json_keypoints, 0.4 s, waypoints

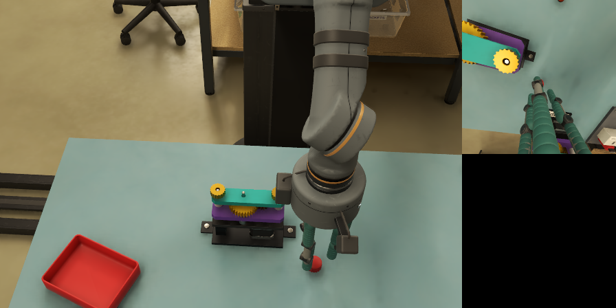R 665 36 50, 0 0 -100, -86 51 0, 38. Base. Camera 1155 -46 857, -65 -7 -76, -8 100 -2
{"arm": {"points": [665.3, 36.3, 169.7, 689.5, 21.4, 49.6, 639.9, 50.7, 49.8]}, "base": [0.0, 0.0, 0.000]}

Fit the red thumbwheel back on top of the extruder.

{"arm": {"points": [666.5, 37.0, 135.4, 690.7, 22.1, 15.3, 641.2, 51.3, 15.5]}}
